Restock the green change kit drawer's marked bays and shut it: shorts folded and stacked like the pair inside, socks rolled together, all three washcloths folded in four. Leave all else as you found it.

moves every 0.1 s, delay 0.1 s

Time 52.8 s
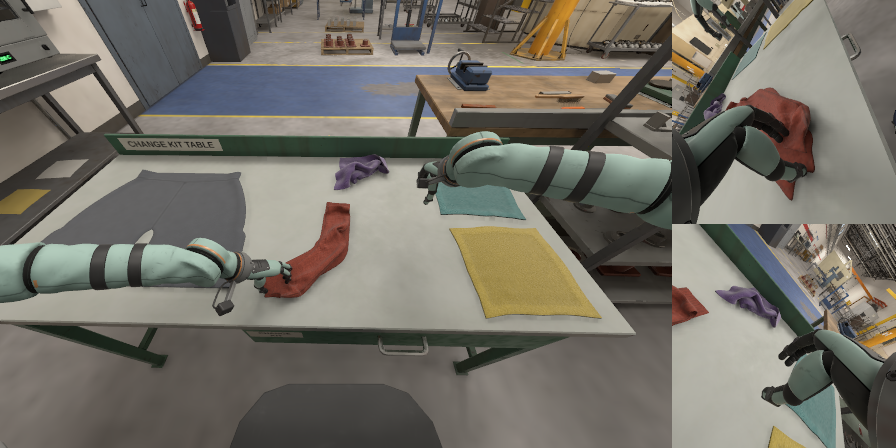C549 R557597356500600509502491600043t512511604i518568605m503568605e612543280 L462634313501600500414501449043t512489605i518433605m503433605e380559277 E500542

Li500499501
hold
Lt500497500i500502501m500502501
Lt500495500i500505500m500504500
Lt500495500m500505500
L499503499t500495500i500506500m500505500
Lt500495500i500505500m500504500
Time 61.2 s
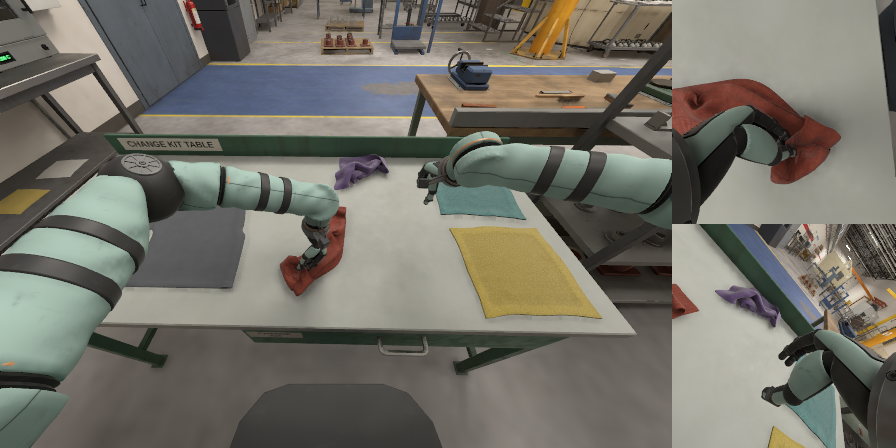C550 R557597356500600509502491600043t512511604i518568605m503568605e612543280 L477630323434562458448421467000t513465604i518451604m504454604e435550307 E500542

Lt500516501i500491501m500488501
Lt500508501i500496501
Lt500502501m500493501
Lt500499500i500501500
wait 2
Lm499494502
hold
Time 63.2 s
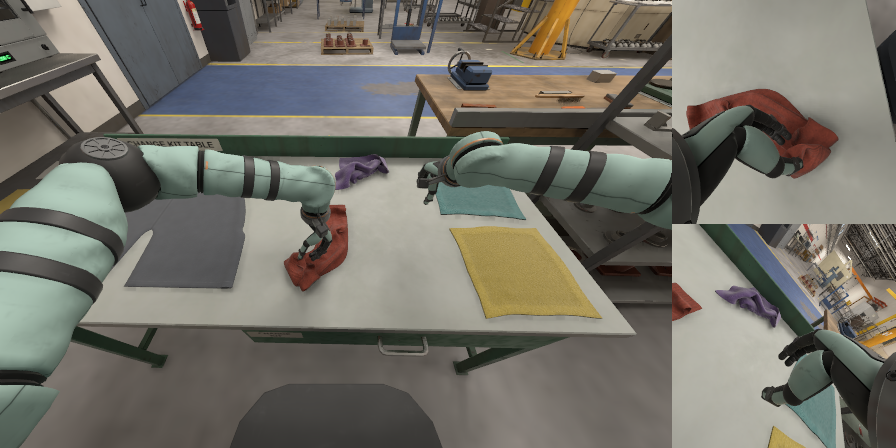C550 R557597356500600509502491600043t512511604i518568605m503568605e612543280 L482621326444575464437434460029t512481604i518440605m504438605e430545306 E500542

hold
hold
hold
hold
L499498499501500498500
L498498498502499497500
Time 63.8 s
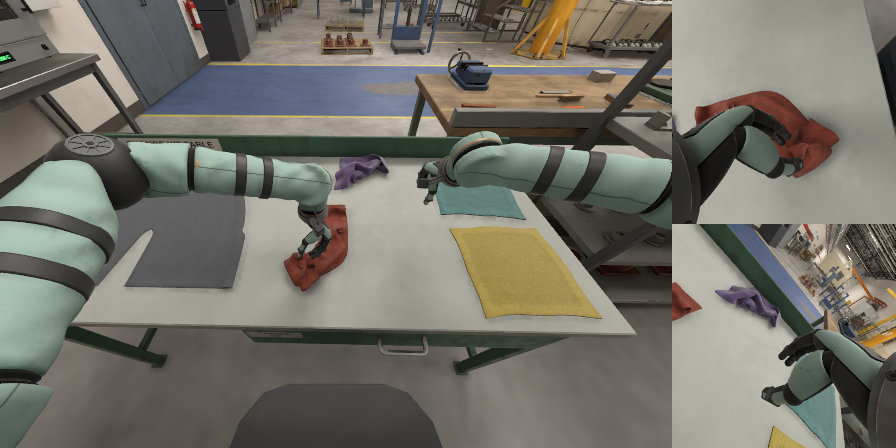C550 R557597356500600509502491600043t512511604i518568605m503568605e612543280 L482620326446577465435436459030t512482604i518440605m504439606e427543306 E500542

L496498497504499494500
L494498496506500491500
L493499495508499490500
L492499495508499488500
L492499494508499487500
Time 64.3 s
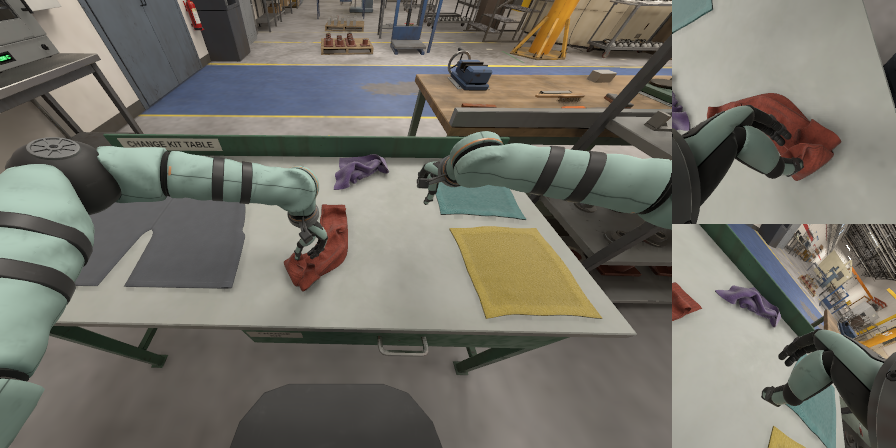C550 R557597356500600509502491600043t512511604i518568605m503568605e612543280 L481620325457586472428449452030t512482604i518440605m504439606e418543303 E500542

L492499494509499488500
L493499494509499488500
L493500494508499487500
L492500494508499487500
L491501494509499488500
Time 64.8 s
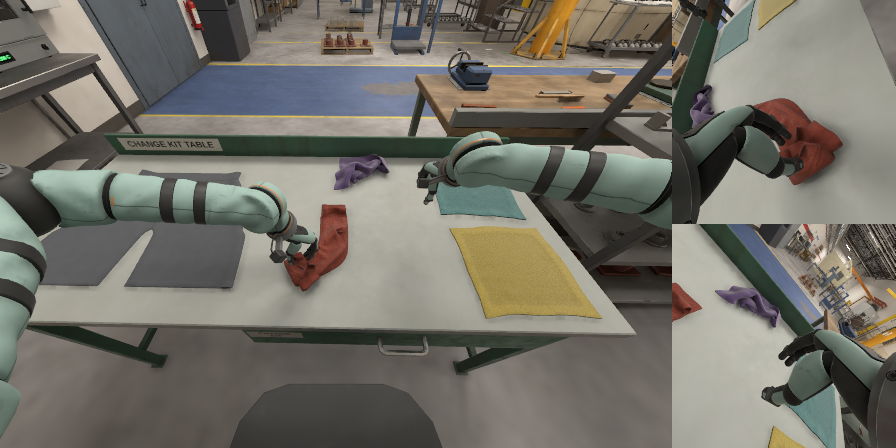C550 R557597356500600509502491600043t512511604i518568605m503568605e612543280 L478620323480597487420476445030t512482604i518440605m504439606e401548296 E500542

L491505493509500488500
L491509493508500488500
L492513493508500489500
L493515494508500489500
L495515495506500492500
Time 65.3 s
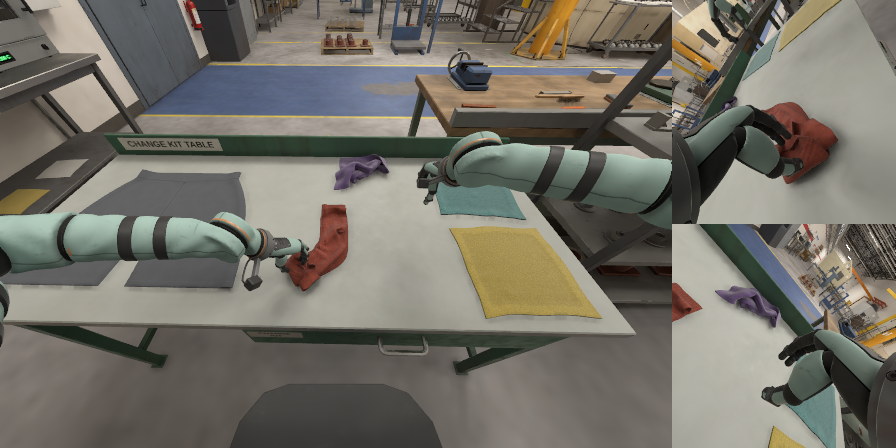C550 R557597356500600509502491600043t512511604i518568605m503568605e612543280 L474625320503600502418504443030t512482604i518440605m504439606e387557285 E500542

L497515497503500496500
L500514499501500498500
L501511499
L500507500
L500505499
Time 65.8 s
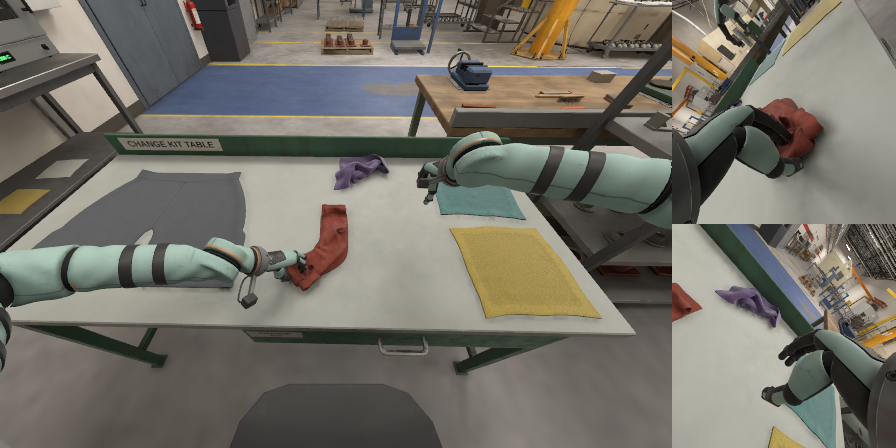C550 R557597356500600509502491600043t512511604i518568605m503568605e612543280 L473633319512599508419514443030t512482604i518440605m503439605e384566280 E500542

hold
hold
hold
hold
Li500499501
hold
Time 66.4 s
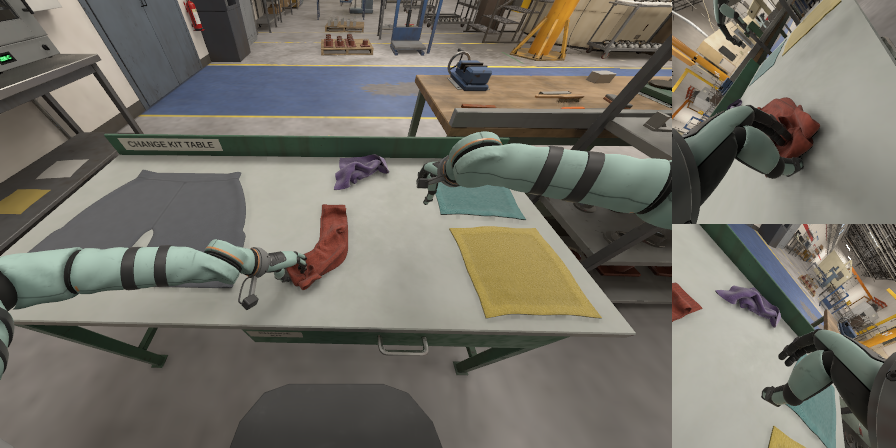C549 R557597357500600509502491600043t512511604i518568605m503568605e612543281 L473633320512599508419515444029t512482604i518440605m503439605e384567280 E500542

hold
Lt500498500i500501500m500502500
Lt500495500i500505500m500505500
hold
Lt500496500i500505500m500505500
Lt500496500i500505500m500505500
Lt500496500i500501500m500505500
Lm500505500
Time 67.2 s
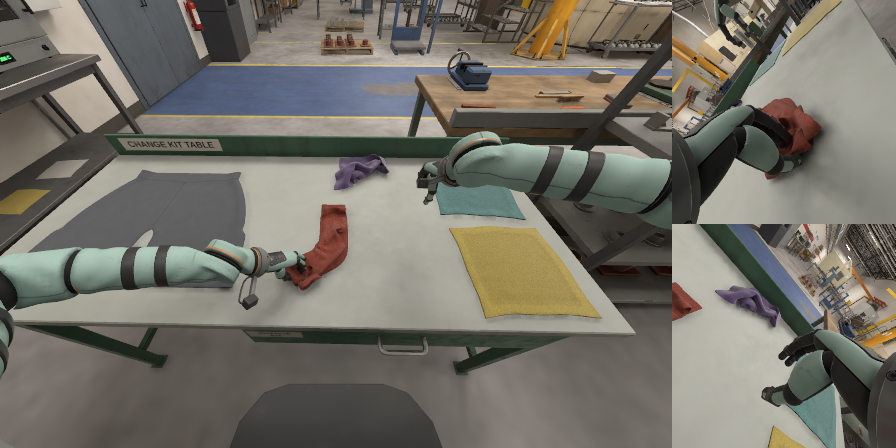C550 R557597357500600509502491600043t512511604i518568605m503568605e612543280 L473633320512599508419515444020t513476604i518443606m503444605e384567280 E500542

Lt500496500m500506500
Lt500496500m500501500
Lt500496500
Lt500496500
Lt500495500
Lt500495500
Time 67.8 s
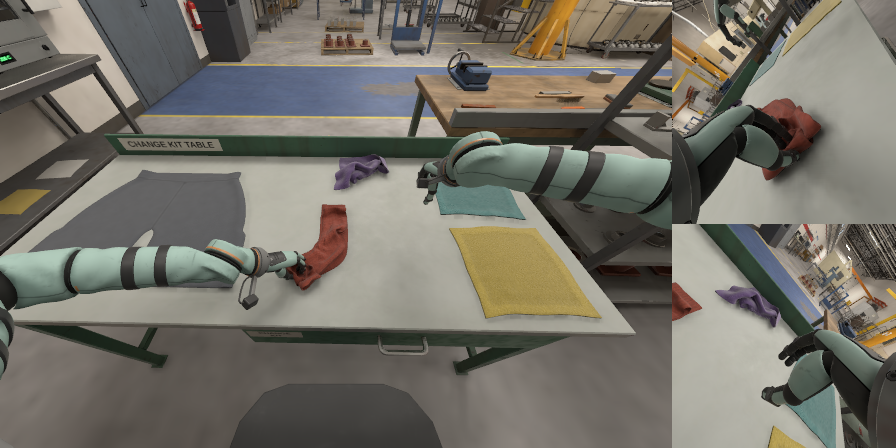C549 R557597357500600509502491600043t512511604i518568605m503568605e612543280 L473633320512599508419515444013t513471605i518444605m503446606e384567280 E500542

Lt499495500
Lt499494500
Lt499494499
Lt500493499
Lt501485494i500509498m500506498
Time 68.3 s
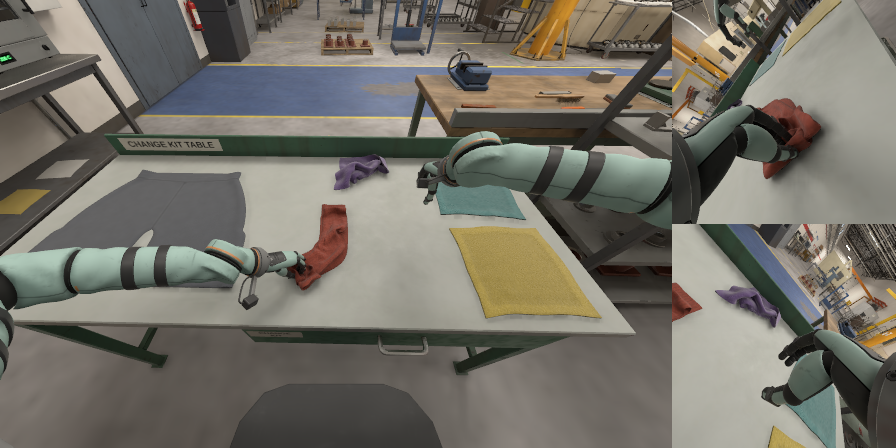C549 R557597357500600509502491600043t512511604i518568605m503568605e612543281 L473633320512599508419515444009t513465605i518443605m503445606e384567280 E500542

Lt503473486i499518494m501511496
Lt505465475i499526489m501515493
Lt505469478
hold
L499503499
hold
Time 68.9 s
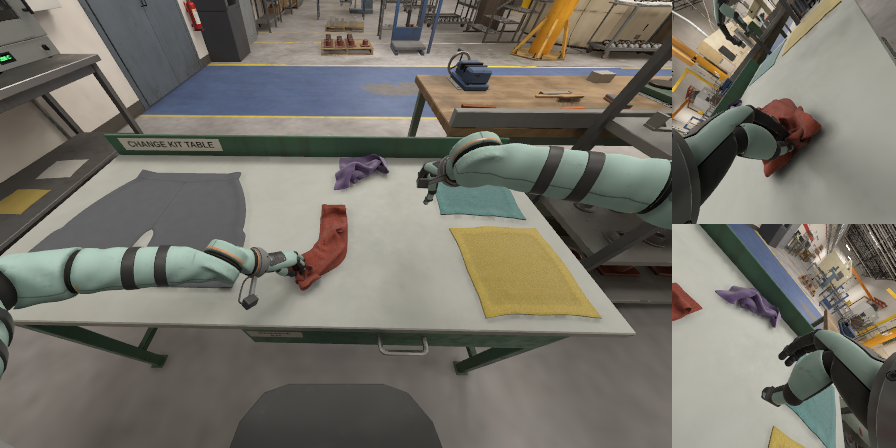C550 R557597357500600509502491600043t512511604i518568605m503568605e612543280 L473633320512599508419515444000t514457603i518446605m504449604e384567280 E500542

L500504499
hold
Lm500511495
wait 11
L500502499499500502500
L500500499497500504500
L501495500495499507500e509485514
L503490501494499509500e513478519
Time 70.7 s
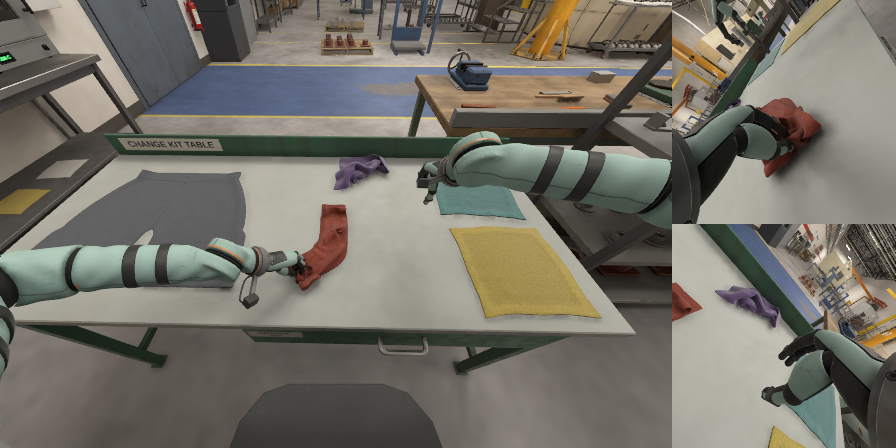C550 R557597357500600509502491600043t512511604i518568605m503568605e612543281 L473633320510599507418512443000t514457603i518446605m503451604e385566281 E500542

L504486502492499510500e517476521
L505485503491499512500t504469478
L506486503491499513500
L506488504491499512500
L507489506491498512500
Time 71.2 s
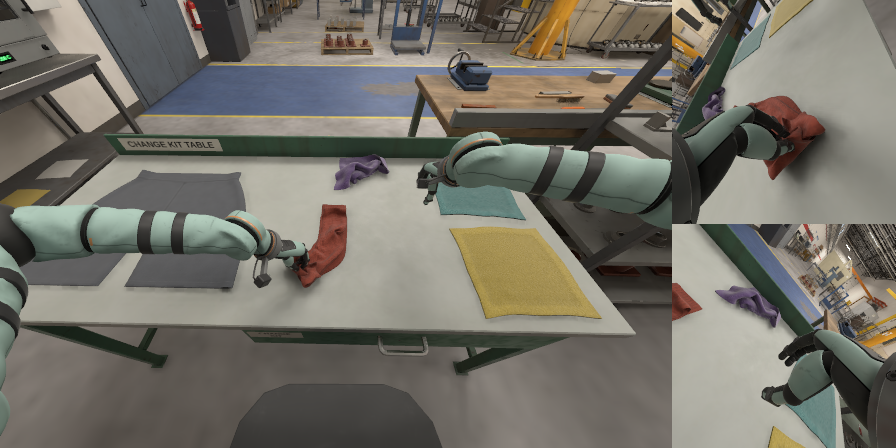C550 R557597356500600509502491600043t512511604i518568605m503568605e612543280 L475627321490599492420487442000t514457603i518446605m503452604e394554291 E500542

L508491506490498512500
L510492507490498512500
L511493508491498512500
L511495508491498512500
L511498508491498512500
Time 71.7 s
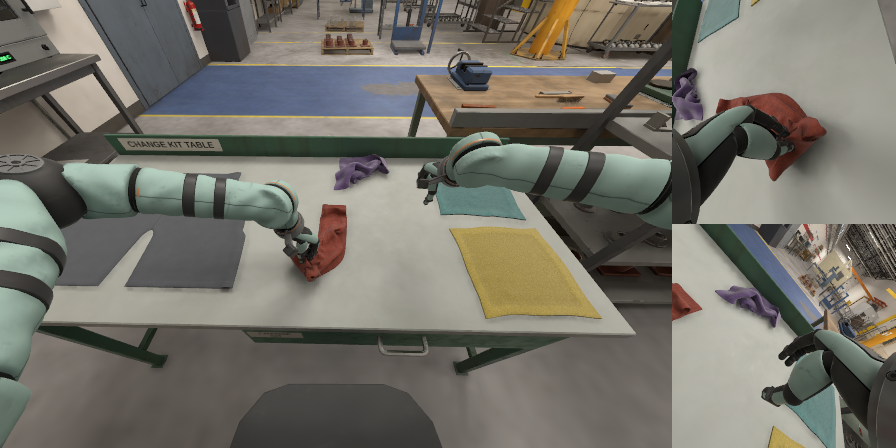C550 R557597356500600509502491600043t512511604i518568605m503568605e612543280 L479623324468591474428459444000t514457603i518446605m503452604e410546301 E500542

L511500508491497512500
L510502508490497511500
L510505508490498511500
L510508509491498511500
L510509508492498510500
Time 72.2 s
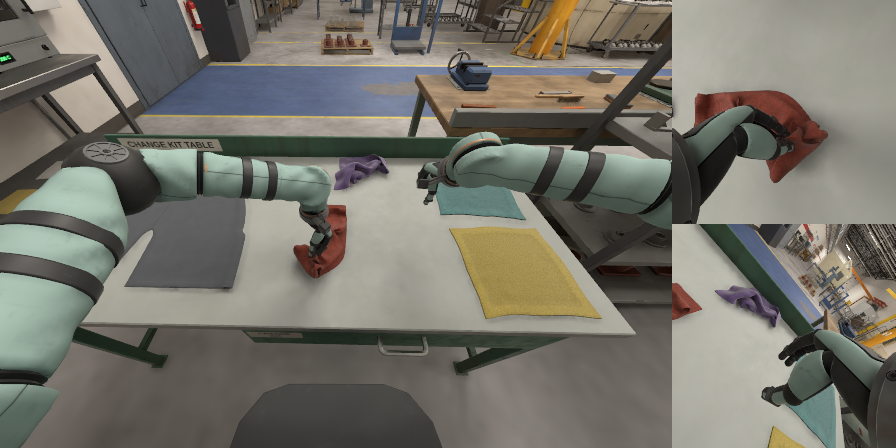C550 R557597356500600509502491600043t512511604i518568605m503568605e612543280 L484624329450575456443434451000t514457603i518446605m503452604e431547306 E500542

L508508506493498508500
L505506504496498505500
L502503501498499503500
L500501500
hold
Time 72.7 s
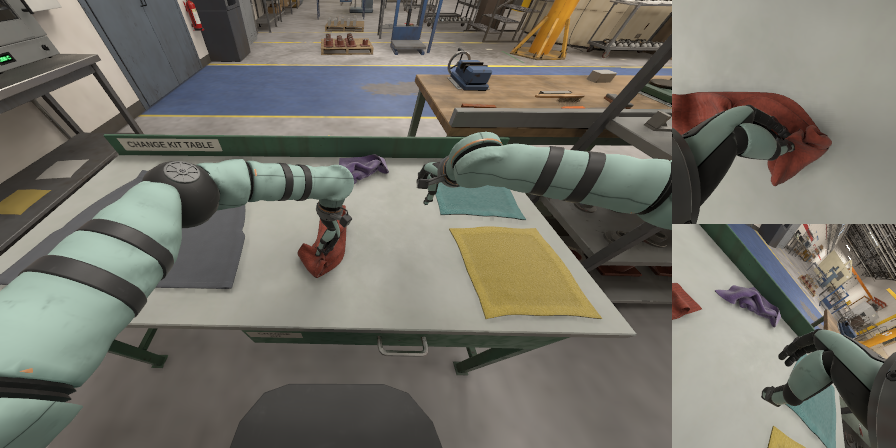C550 R557597356500600509502491600043t512511604i518568605m503568605e612543280 L488628332443562446455422458000t514457603i518446605m503452604e447553306 E500542

hold
hold
hold
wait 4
L500500500499499501500
L501501501499496501500
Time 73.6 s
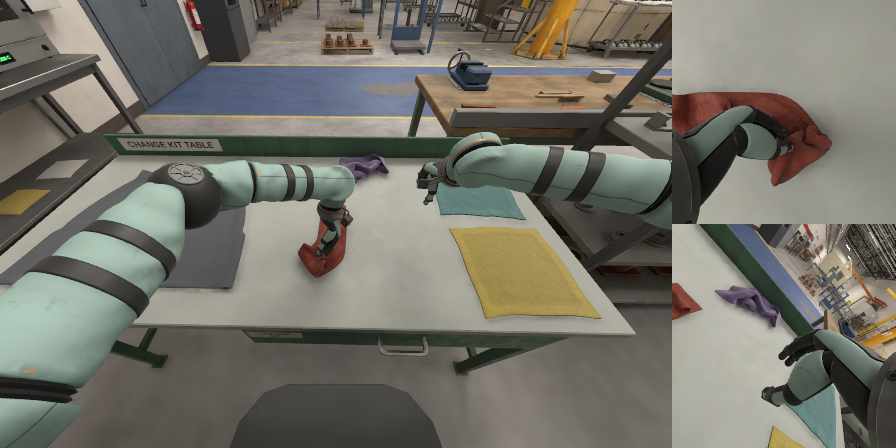C550 R557597356500600509502491600043t512511604i518568605m503568605e612543280 L488628332443562446455421458000t514457603i518446605m503452604e447553306 E500542

L502502503498493501500
L502503505498492502500
L501503504499493502500
L500502502499495501500
hold
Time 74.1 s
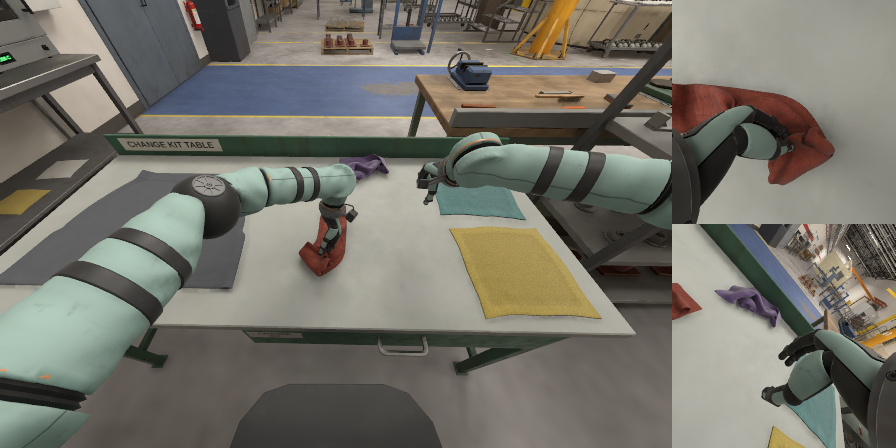C550 R557597356500600509502491600043t512511604i518568605m503568605e612543280 L490630334448558437463418456000t514457603i518446605m503452604e453557305 E500542

hold
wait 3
Lt504473482i498521491m501507496
Lt501491494i499511496m500500499
Lt500514501i501500500m500492501
Lt499523502i502496501m500489502
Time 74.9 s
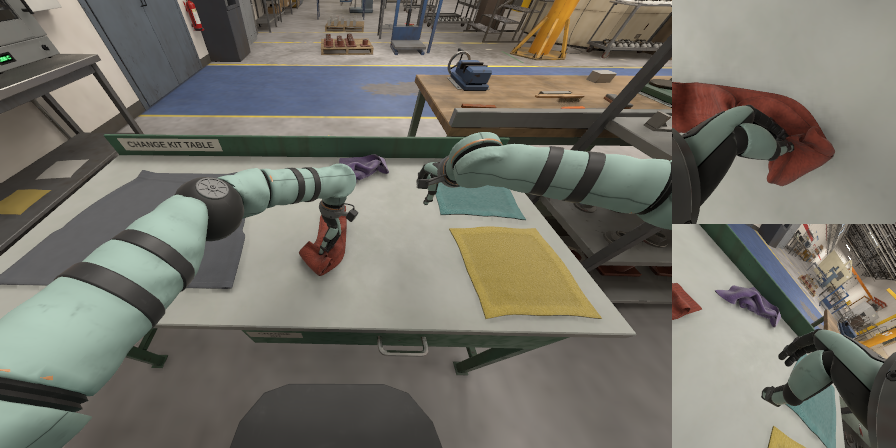C550 R557597356500600509502491600043t512511604i518568605m503568605e612543280 L490630334448558437463418456000t513457603i515446605m503452603e454558305 E500542

Lt498525502i501494501m500489502
Lt499516501m500491502
Lt500505500i501498500
Lm500493501
hold
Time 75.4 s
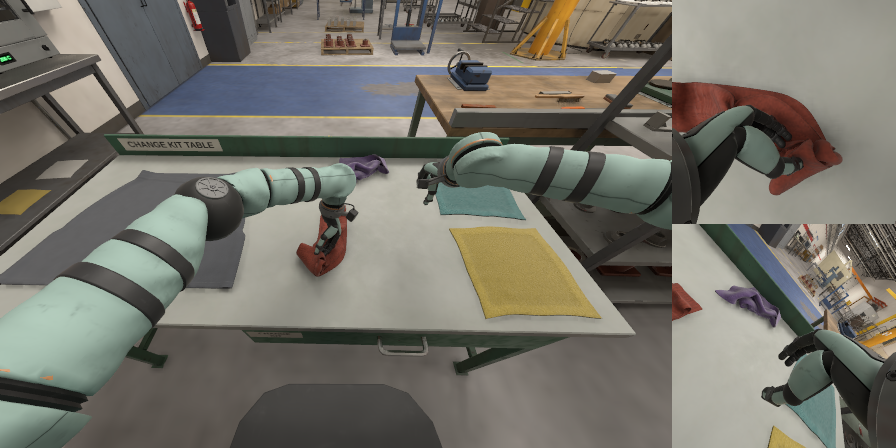C550 R557597356500600509502491600043t512511604i518568605m503568605e612543280 L490630335448558437463418455026t513481604i518441605m503443605e454558305 E500542

Lt500499500m500493501
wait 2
Lm500493502
L500499499
L501498501m500493502
L502496503m500493501
L504494505
L505491506501500500500
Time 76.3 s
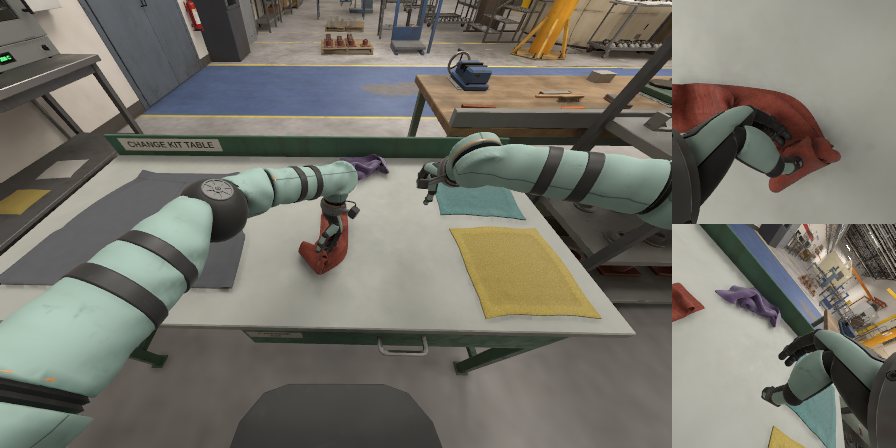C550 R557597356500600509502491600043t512511604i518568605m503568605e612543280 L491629336448558437463418455028t513480604i518441605m503438606e456559305 E500542

L504488504503500498500m500498500
L501485502507500495500t500501500i500499500m500501500e482489506
L500484501510500492500m500504499
L499485499511500491500t500502500
L498486498510500491500
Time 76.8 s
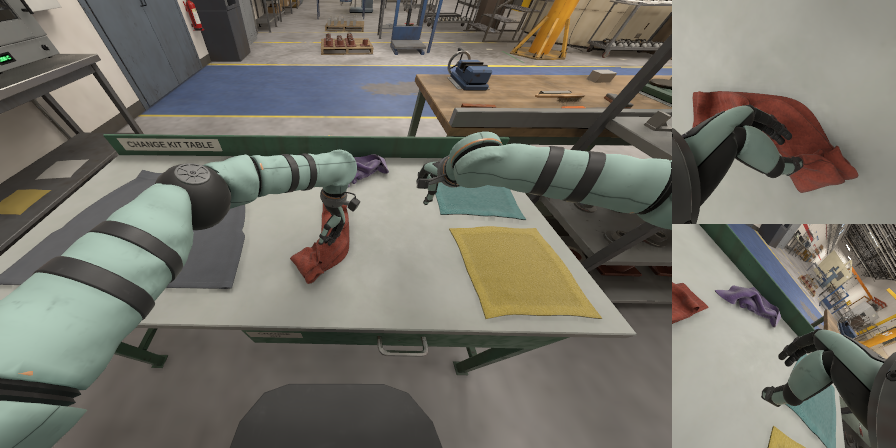C550 R557597356500600509502491600043t512511604i518568605m503568605e612543280 L494623339454569444456428446029t513481604i518440605m503438606e450554306 E500542

L499488499508500493500i500499500
L500491499505500496500
L499495498503499497500
L499498498
L499499499500500500500
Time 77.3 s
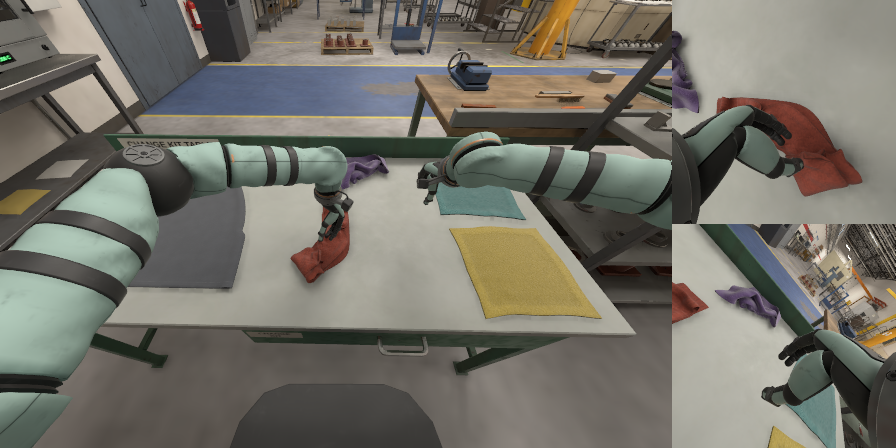C550 R557597356500600509502491600043t512511604i518568605m503568605e612543280 L494619339462579453450439439030t513482604i518439605m503439605e439547307 E500542

hold
hold
hold
L498498498501501499500
L497498497502501497500
L495498495505502495500
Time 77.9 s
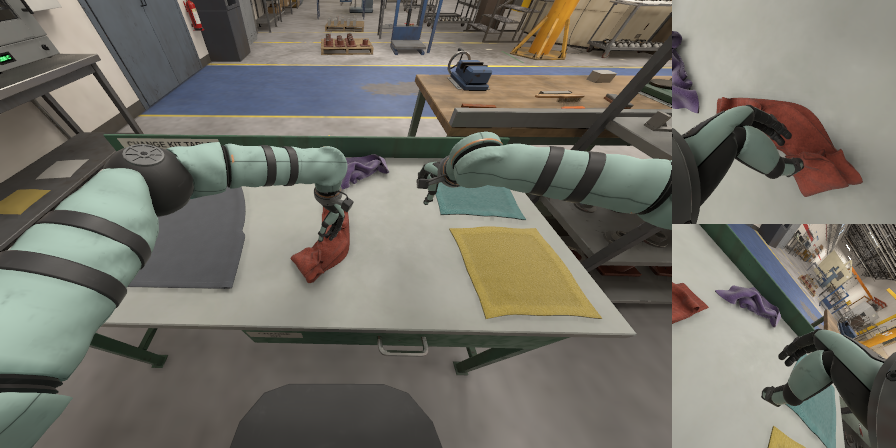C550 R557597356500600509502491600043t512511604i518568605m503568605e612543280 L494619339461579453449439439030t513482604i518439605m503439605e439547307 E500542

L493498494507503493500t500501500i499499500m500499500
L492498493508504492500
L492498491509504490500
L492498491510504489500t500501500i500499500
L491499491510505490500
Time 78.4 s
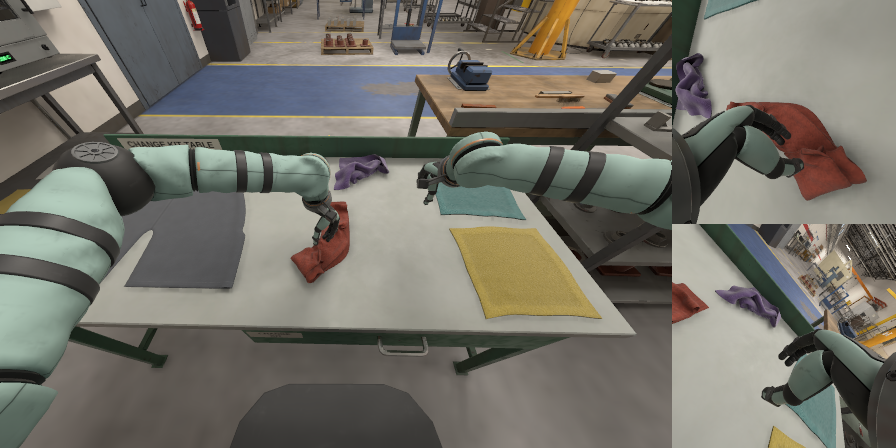C550 R557597356500600509502491600043t512511604i518568605m503568605e612543280 L491619336471590467438456435032t513483604i517439605m503438605e425546305 E500542

L490499490510505490500
L491499490510505490500t500501500i500499500m500499500
L491500490509505490500
L491500491509504490500t500501500
L490500491510504490500
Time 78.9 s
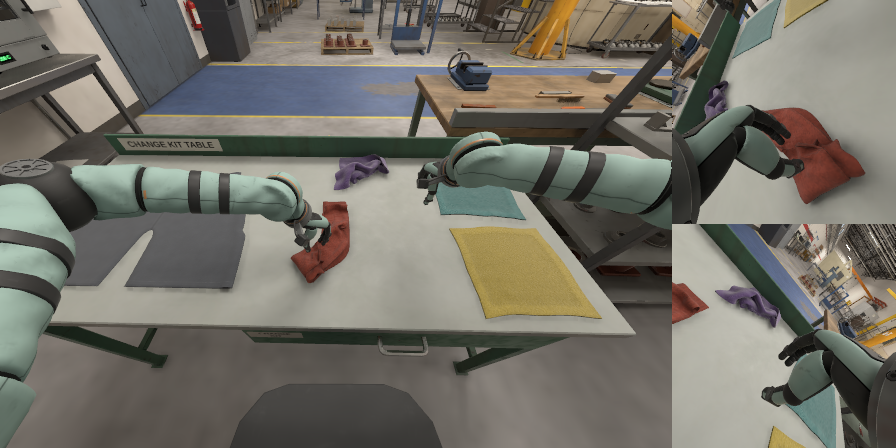C550 R557597356500600509502491600043t512511604i518568605m503568605e612543280 L487619332487598487426482436033t512483604i517437605m503437605e408549300 E500542

L490501490510505490500
L490501489509504489500
L489503489509502489500
L488506488509501489500
L488508488509500489500
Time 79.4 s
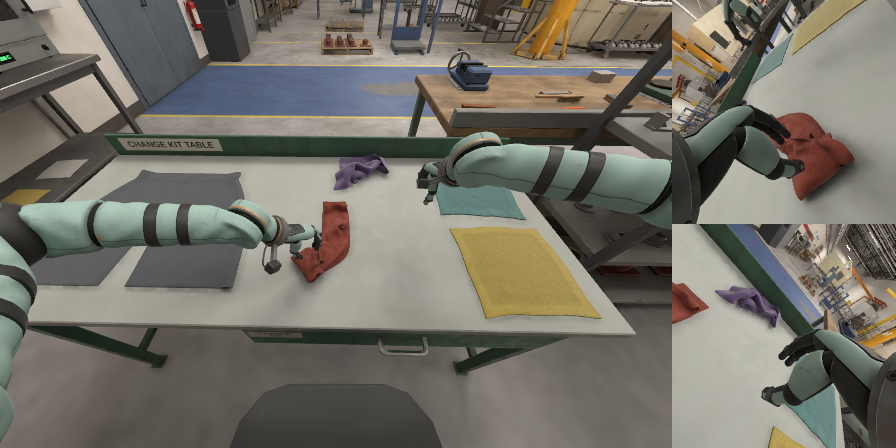C550 R557597356500600509502491600043t512511604i518568605m503568605e612543280 L482621328508600505420509440034t512484604i517437605m503437605e393557290 E500542

L489511489509500489500
L491513490508500490500
L494513494506500493500
L498513498503500496500
L500513499501500498500
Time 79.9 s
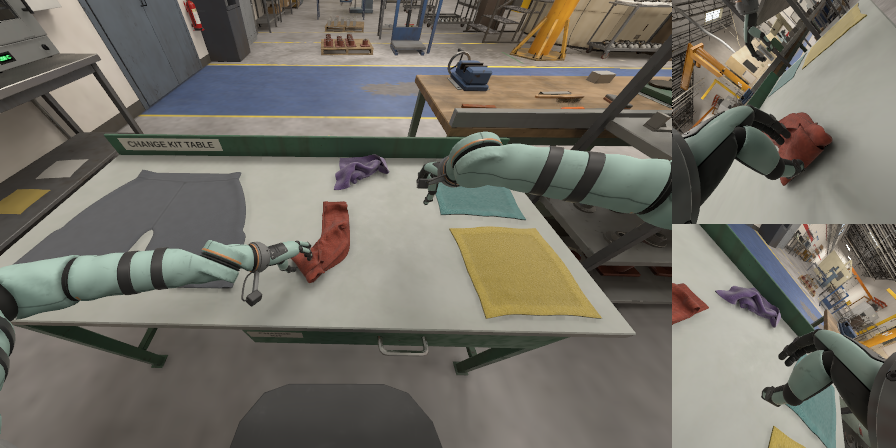C550 R557597356500600509502491600043t512511604i518568605m503568605e613543280 L477627324526595520424532443034t512484604i517437605m503437605e383572276 E500542

L500511499
L500507499
L500504499
L500501499
hold
